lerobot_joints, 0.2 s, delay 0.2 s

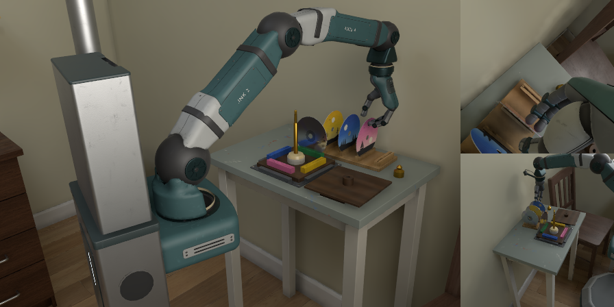R joints -7 44 60 76 80, 675 111 135, -18 57 -80, 24 -76 -60, 18, tips 15 30 125, 24 63 126, 6 63 125. Torso joints 475. Base. Camera -214 -798 565, 40 83 -39, 89 -46 -6
{"j1.pos": -6.9, "j2.pos": 43.7, "j3.pos": 60.0, "j4.pos": 76.3, "j5.pos": 79.6, "grip.pos": 19, "thumb_x.pos": 15.3, "thumb_y.pos": 30.0, "thumb_z.pos": 124.6, "index_x.pos": 24.0, "index_y.pos": 63.0, "index_z.pos": 125.8, "middle_x.pos": 6.4, "middle_y.pos": 63.4, "middle_z.pos": 125.5, "t1.pos": 475.3, "forward.pos": 0.0, "left.pos": 0.0, "turn_left.pos": 0.0}

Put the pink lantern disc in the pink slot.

{"j1.pos": -6.9, "j2.pos": 44.0, "j3.pos": 61.0, "j4.pos": 75.0, "j5.pos": 79.6, "grip.pos": 2, "thumb_x.pos": 15.3, "thumb_y.pos": 37.5, "thumb_z.pos": 124.8, "index_x.pos": 24.0, "index_y.pos": 52.9, "index_z.pos": 125.8, "middle_x.pos": 6.3, "middle_y.pos": 55.3, "middle_z.pos": 125.5, "t1.pos": 475.3, "forward.pos": -0.1, "left.pos": 0.0, "turn_left.pos": 0.0}
